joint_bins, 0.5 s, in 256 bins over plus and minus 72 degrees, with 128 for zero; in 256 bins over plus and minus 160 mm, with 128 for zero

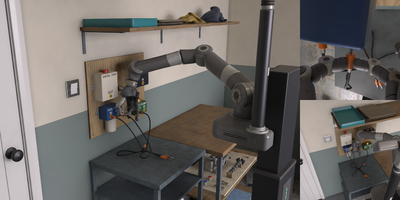R joints 29 66 71 81 153 -72 -37, 706 195 1049, 4 35 -94, 10 -93 -34, 7, tips 0 -16 157, 30 93 177, 0 15 160, -30 93 177. Torso joints 847. Camera -529 1396 1600, 63 -73 -26, -76 -65 -1

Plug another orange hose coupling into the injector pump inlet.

128 130 130 126 126 126 129 0 128 126 129 128 129 127 128 130 129 128 129 128 128
